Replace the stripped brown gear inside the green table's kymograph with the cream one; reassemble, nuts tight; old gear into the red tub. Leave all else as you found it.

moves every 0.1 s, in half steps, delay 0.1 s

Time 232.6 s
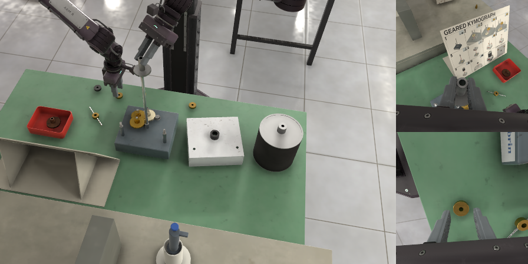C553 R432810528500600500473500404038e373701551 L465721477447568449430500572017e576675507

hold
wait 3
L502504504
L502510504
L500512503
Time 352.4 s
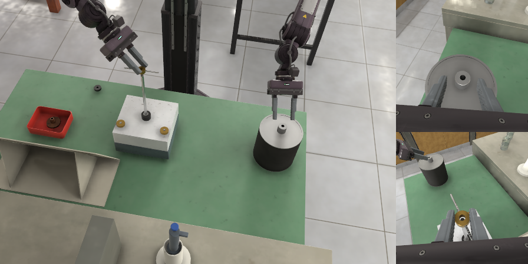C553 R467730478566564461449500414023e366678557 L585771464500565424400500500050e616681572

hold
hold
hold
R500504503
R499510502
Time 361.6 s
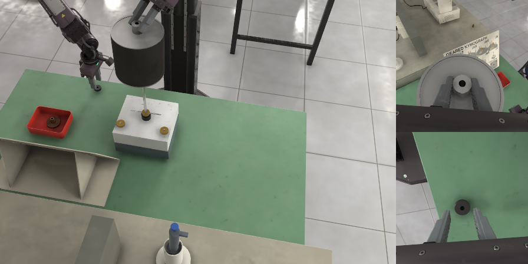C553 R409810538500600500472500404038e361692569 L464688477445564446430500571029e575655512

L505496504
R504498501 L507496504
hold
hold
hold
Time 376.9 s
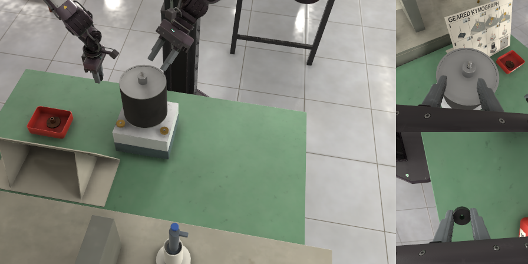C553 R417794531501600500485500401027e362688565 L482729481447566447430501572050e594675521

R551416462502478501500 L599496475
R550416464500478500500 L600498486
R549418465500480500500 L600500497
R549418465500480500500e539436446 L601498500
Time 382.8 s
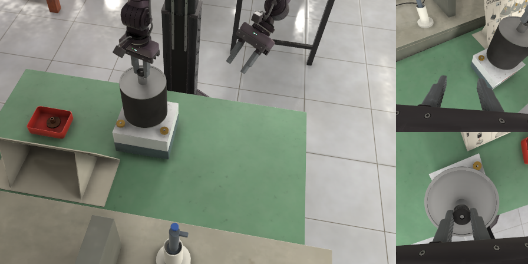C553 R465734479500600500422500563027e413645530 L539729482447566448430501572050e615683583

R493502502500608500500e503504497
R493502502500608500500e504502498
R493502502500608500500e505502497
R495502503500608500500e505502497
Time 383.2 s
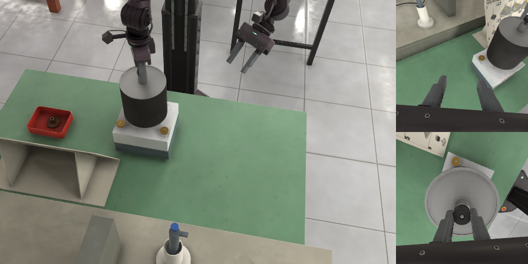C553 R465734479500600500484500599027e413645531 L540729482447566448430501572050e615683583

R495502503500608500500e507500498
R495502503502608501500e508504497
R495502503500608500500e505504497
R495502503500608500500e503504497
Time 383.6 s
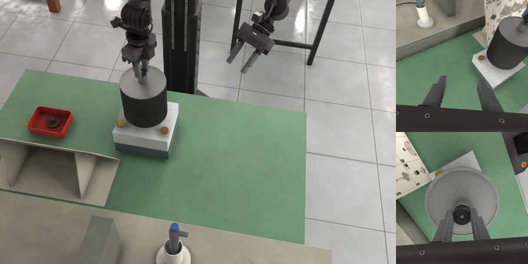C553 R465734479500600500570500572027e413645531 L539729482447566448430501572050e615683583

R495502503502608501500e505504497
R495502503500608500500
R495502503500600500511e497520492
R495502503500562500500
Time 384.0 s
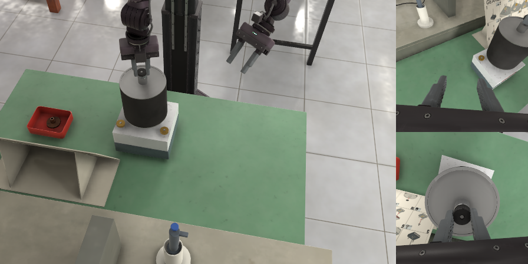C553 R465734478500600500600500508027e413647530 L539729482447566448430501572050e615683583

hold
hold
R497500503500500500500
hold
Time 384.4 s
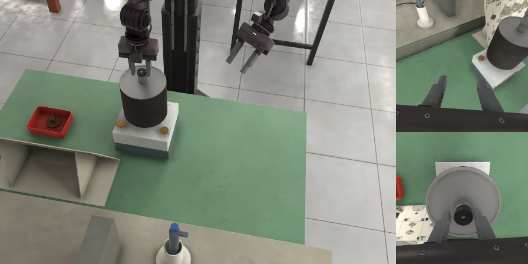C553 R465735479500600500599500490038e412648529 L539729482447566448430501572050e615683583

hold
hold
hold
hold
R497498503500454500500
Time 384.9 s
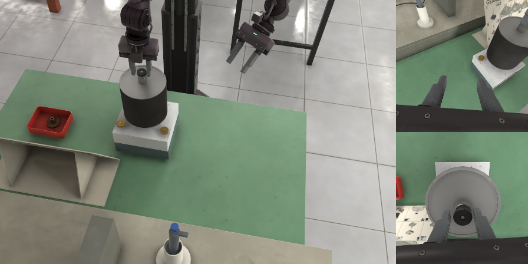C553 R465735479500600500599500490038e412648529 L539729482447566448430501572050e615683583

R497498503500408500500e513480506
R500498503500394500500
R499498504500392500500e518474510
R497500503501392498500
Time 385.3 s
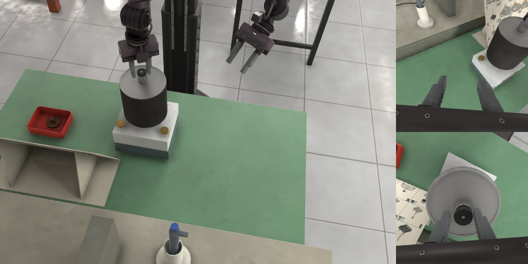C553 R465734478500600500590500544038e414645531 L539729482447566448430501572050e615683583

R497498503500392497500
R497498503498392499500e519474511
R497498503500394500500
R500498503500394500500
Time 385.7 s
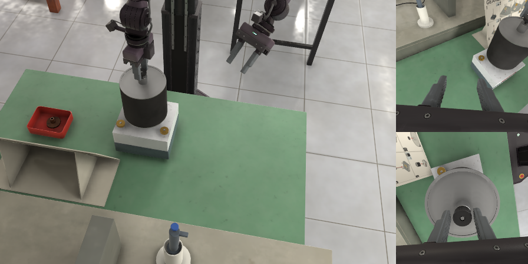C553 R465734479500600500527500596038e417639534 L539729482447566448430501572050e615683583

R500500503498392499500e525476514
R497498503498394499500e519482511
R497498503498394499500e512494505
R497498503498392499500e504502498
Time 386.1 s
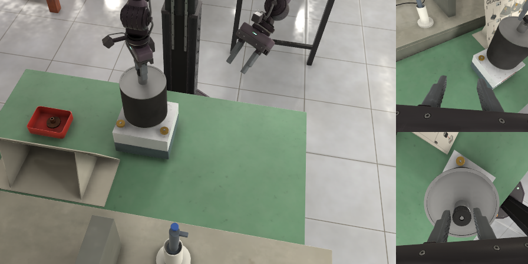C553 R465734479500600500448500585038e421634536 L540729482447566448430501572050e615683583

R496498502500392500500e503504497
R497498503500394500500e504504495
R497498503500394500500e503502497
R497498503498394499500e504500498
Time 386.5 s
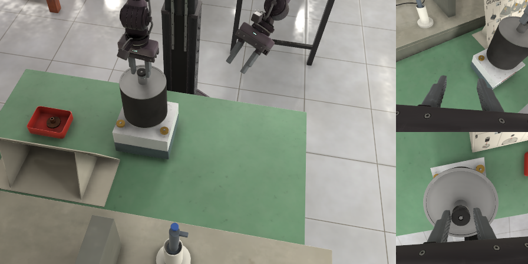C553 R465734479500600500402500518038e421633537 L539729482447566448430501572050e615683583

R499500504498392499500e506500500
R497498503500392500500e505504497
R499498502500394500500e505504497
R499498502498394499500e506500500
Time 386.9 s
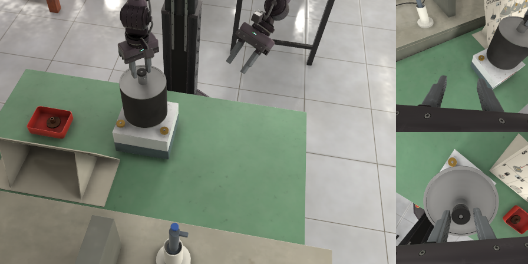C553 R465734479500600500420500440038e422633537 L539729482447566448430501572050e615683583

R497498503498392499500e504502498
R499498504500392500500e504504495
R499500504500392500500e504504495
R497500503500392500500e504504495
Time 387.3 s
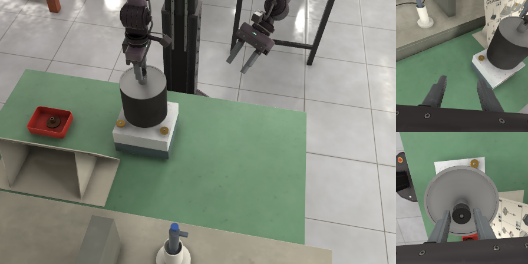C553 R465734479500600500501500400038e422633537 L539729482447566448430501572050e615683583

R497498503500402500500
R499498502500440500500
R497498503500480500500
R497498503
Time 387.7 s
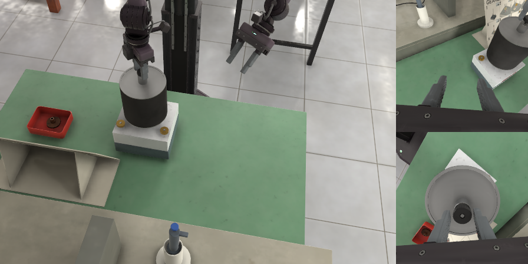C553 R465734479500600500555500417038e423632538 L539729482447566448430501572050e615683583

R497498503500500500478
hold
hold
hold
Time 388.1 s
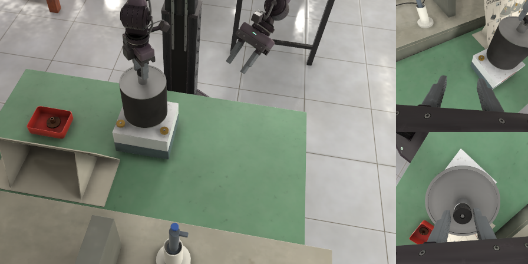C553 R465734479500600500556500417032e423632538 L539729482447566448430501572050e615683583

hold
hold
R499500504500508500500
R499500504500546500500
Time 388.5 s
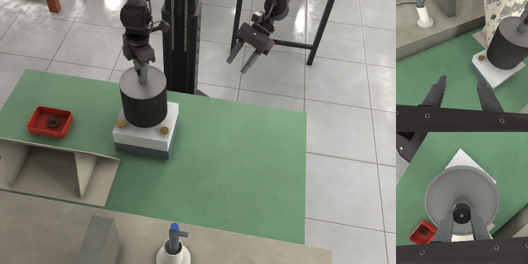C553 R465734478500600500556500417027e423632538 L539729482447566448430501572050e615683583

R499500504500588500500
R499500504500604500500
R499500504500608500500
R497500503500608500500
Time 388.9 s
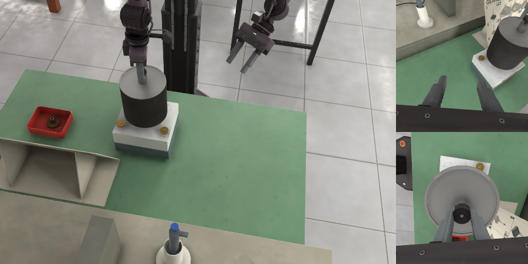C553 R465734479500600500494500400027e420635535 L539729482447566448430501572050e615683583

R499500502500606500500
R499500502500608500500
R497500500500608500500
R497500500500608500500
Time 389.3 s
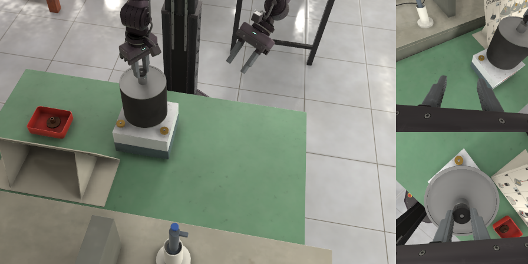C553 R465734479500600500422500438027e415642532 L539729482447566448430501572050e615683583

R497500500500608500500e498514493
R496500499500608500500e505504497
R496500499500608500500e505502497
R496500499500608500500e504500498
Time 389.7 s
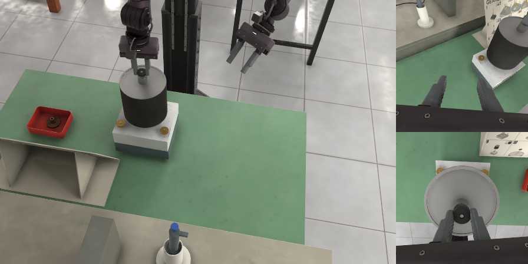C553 R465734479500600500401500516027e413645531 L540729482447566448430501572050e615683583

R494500500500608500500e505504497
R493500499500606500500e506500500
R493500499500606500500e505502497
R492500501500608500500e505502497
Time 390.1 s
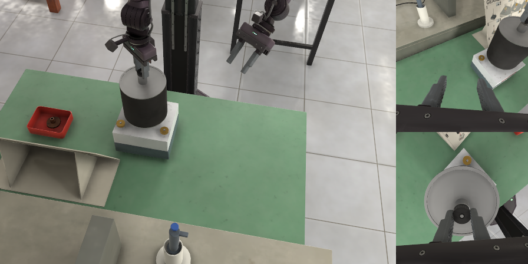C553 R466734479500600500445500583027e413645531 L540729482447566448430501572050e615683583

R492500501500608500500e507500498
R492500501502608501500e505504497
R492500503502608501500e507502498
R492500503502608501500e507502498
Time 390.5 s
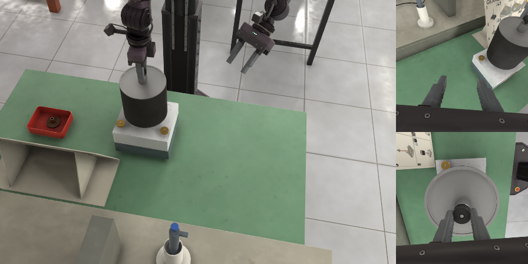C553 R466734478501600500525500597027e413646530 L540729482447566448430501572050e615683583

R492500503502608501500e507502498
R492500503502608501500e507500498
R493500505502608501500e505504497
R493500505502608501500e501514493
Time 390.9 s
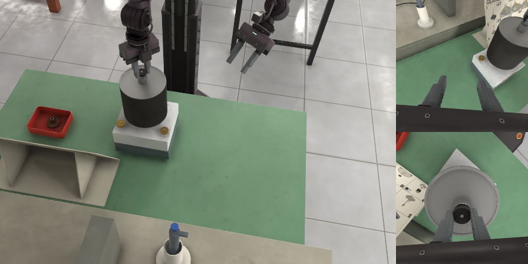C553 R466734478500600500588500547027e413646530 L539729482447566448430501572050e615683583

R493500505502600501511e501514493
R495500506500560500500e504506495
R495500506501520498500e504502498
hold
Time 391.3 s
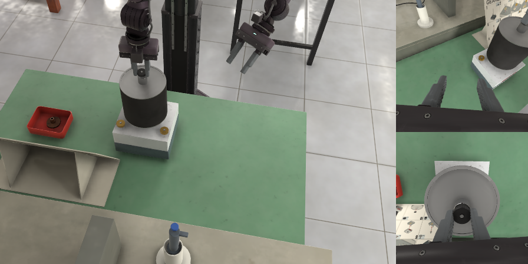C553 R465734478500600499600500490027e412647530 L539729482447566448430501572050e615683583

R495500506502500501500
hold
hold
hold
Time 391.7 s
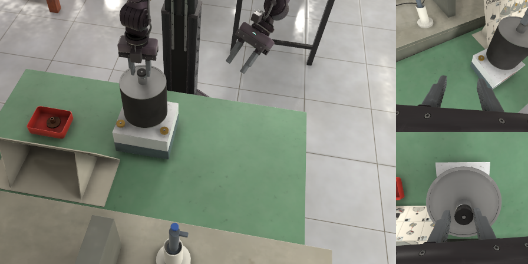C553 R465734479500600500599500489038e413647530 L539729482447566448430501572050e615683583

hold
hold
R497498503498454499500
R497498503498406499500
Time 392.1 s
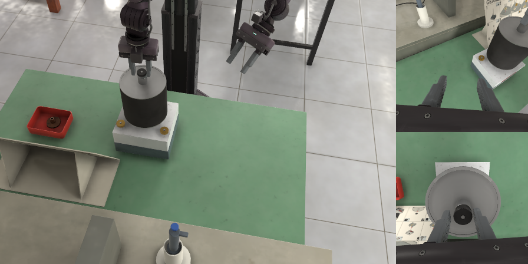C553 R465735478500600500600500504038e413647530 L539729482447566448430501572050e615683583

R497498503500394500500e519474509
R499498504500394500500
R500498503498392499500
R499500502498392499500e522474511
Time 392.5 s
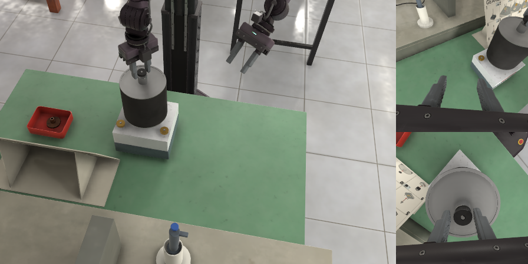C553 R465734479500600500572500569038e415642532 L539729482447566448430501572050e615683583

R497500503499392502500
R497498503499394502500
R499498504500394500500
R497498503500392500500
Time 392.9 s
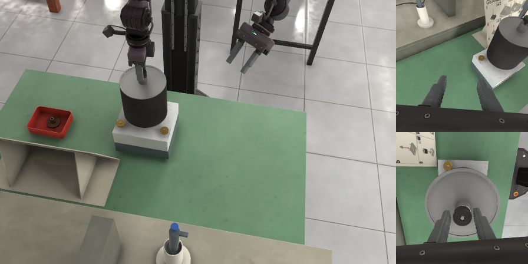C553 R465735479500600500497500600038e419636535 L539729482447566448430501572050e615683583

R497498503498392499500
R499498502498394499500e506496502
R499498502500394500500e501506496
R497500503500394500500e504504498
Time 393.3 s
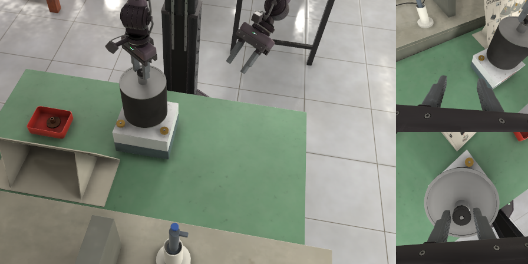C553 R465734479500600500418500557038e421633537 L539729482447566448430501572050e615683583

R497498503500392500500e504502498
R499498504498392499500e503504497
R500498503498392499500e501504496
R497498503500394500500e504504495
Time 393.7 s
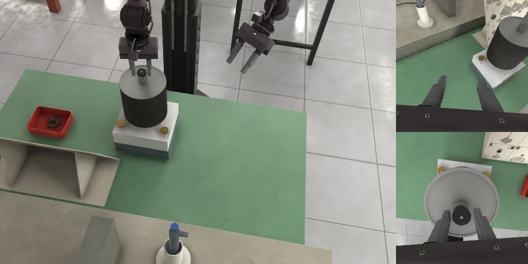C553 R465735479501600500401501487038e421633537 L539729482447566448430501572050e615683583

R497500503500394500500e507502498
R497500503500392500500e507500501
R500498503498392499500e504502498
R500498503498392499500e503502497
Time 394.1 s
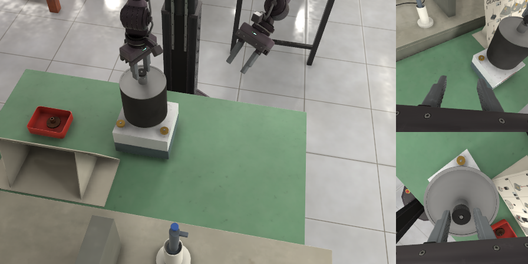C553 R465734479500600500443500418038e422633537 L539729482447566448430501572050e615683583

R497498503500392500500e507500498
R497498503499394502500e505502497
R497500503498394499500e503504497
R499500504500400500500
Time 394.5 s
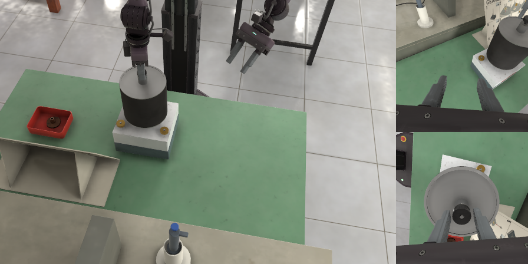C553 R465734479500600500522500402038e422633537 L539729482447566448430501572050e615683583

R497498503500438500500
R499498502500480500500
hold
R497500503500500500478
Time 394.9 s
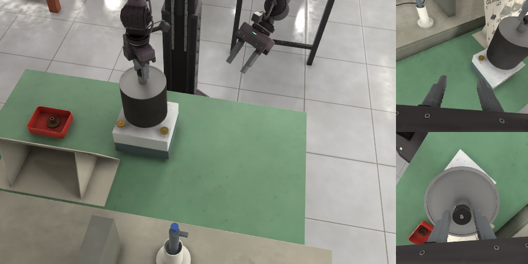C553 R465734478500600500557500418038e424631538 L539729482447566448430501572050e615683583

hold
hold
hold
R499498504500508500500
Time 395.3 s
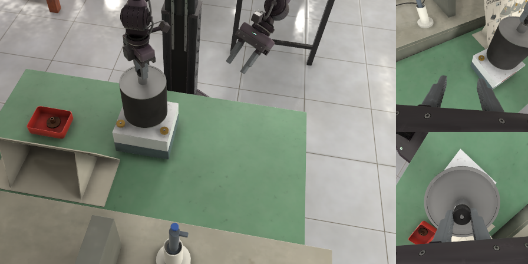C553 R465735478500600500557500418027e424631538 L539729482447566448430501572050e615683583

R499498504500546500500
R499498504500588500500
R500498503500606500500
R500498503500608500500
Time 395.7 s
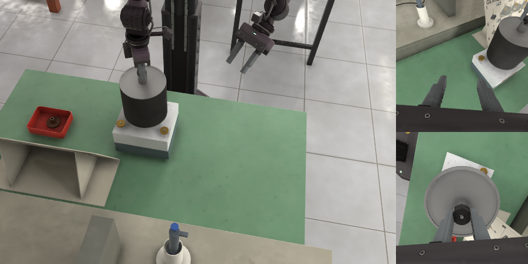C553 R465735479500600500514500401027e421634536 L539729482447566448430501572050e615683583

R500498503500606500500
R500498503500606500500
R499498502500608500500
R499498502501608498500
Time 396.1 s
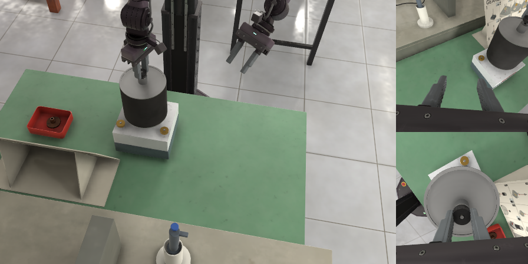C553 R465735479500600500437500423027e417640533 L539729482447566448430501572050e615683583

R499498502500608500500
R499498502500608500500e494522489
R499498502501608498500e500510494
R499498502500606500500e504502498
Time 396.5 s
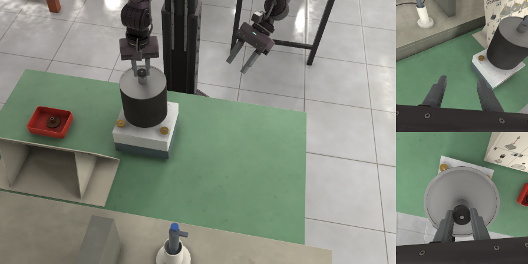C553 R465735479500600500400500506027e413646530 L539729482447566448430501572050e615683583

R499498502500606500500e504502498
R497498500500608500500e503500500
R497498500500608500500e503500500
R497498500500608500500e503500500
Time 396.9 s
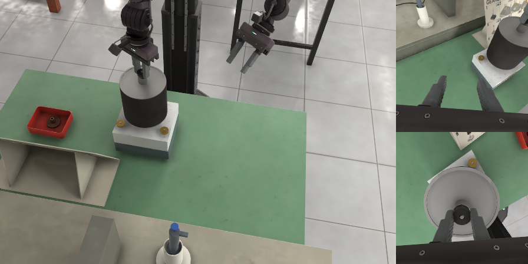C553 R465735479500600500429500570027e413646530 L539729482447566448430501572050e615683583

R496498502500608500500e503500500
R496498502500606500500e501502498
R496498502500608500500e503500500
R496498502500608500500e504502498
